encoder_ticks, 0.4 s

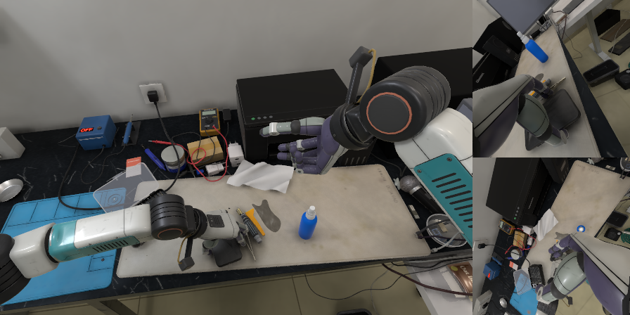R joints 83 83 -47 111 107 -81 132, 497 -310 341, 40 85 -34, 21 -45 -87, 69, tips 15 6 122, 24 89 123, 6 89 123, -8 31 79, -18 32 70. L joints 77 10 -86 94 63 -56 8, 463 -186 23, 3 3 -100, -24 97 2, 76, tips 15 -2 122, 24 -93 122, 6 -94 123, -9 -30 75, -18 -32 67. Torso joints 296. Camera 155 -217 687, 68 -3 -74, -11 -99 -5
2992,2991,1510,3309,3268,1131,3548,69,15,6,122,24,89,123,6,89,123,-8,31,79,-18,32,70,2920,2161,1065,3117,2762,1411,2144,76,15,-2,122,24,-93,122,6,-94,123,-9,-30,75,-18,-32,67,296

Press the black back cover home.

2992,2991,1510,3309,3268,1131,3548,69,15,6,122,24,89,122,6,89,123,-9,31,77,-18,33,71,2927,2167,1084,3091,2813,1416,2094,53,15,-14,122,24,-80,123,6,-80,123,-9,-32,78,-18,-32,71,296
